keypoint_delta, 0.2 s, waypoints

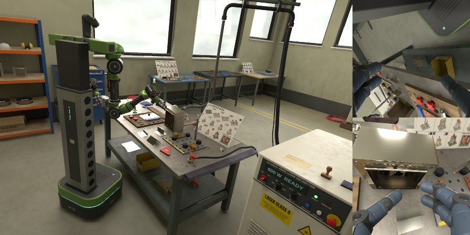R -50 636 1840, 68 70 20, 50 -24 -83, 27, tips 0 -22 146, 12 21 147, -12 21 147. L -661 714 1971, 47 69 -55, -4 64 76, 89, tips 0 54 145, 12 -53 147, -12 -53 147. Base. Camera 1617, 4 36 93, 100 -10 0

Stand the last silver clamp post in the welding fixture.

R463498569469529473466531481i500500500m500500500 L500500500500497496500503503t500500500i500500500m500500500 B500500500
